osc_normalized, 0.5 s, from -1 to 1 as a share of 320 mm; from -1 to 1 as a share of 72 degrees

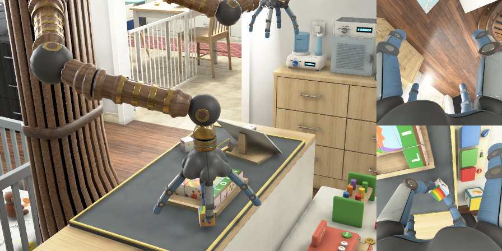R 727 -529 72, 0 0 -100, 47 -89 0, 36, tips 0 -28 179, 135 0 166, 0 28 179, -133 0 167. L 575 755 289, 0 0 -100, 0 -100 0, 195, tips 0 110 179, 110 0 179, 0 -110 179, -110 0 179. Base. Camera 1180 -1656 801, -38 85 -37, 92 39 -4

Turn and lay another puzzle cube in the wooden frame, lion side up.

[-0.034, 0.038, 0.120, 0.020, 0.037, 0.431, 0.78, 0.000, 0.000, 0.000, -0.011, 0.000, 0.007, 0.000, 0.000, 0.000, 0.000, 0.000, 0.000, -0.001, 0.000, 0.001, 0.000, 0.000, 0.000, -1.00, 0.000, 0.000, 0.000, 0.000, 0.000, 0.000, 0.000, 0.000, 0.000, 0.000, 0.000, 0.000, 0.000, 0.000, 0.000]
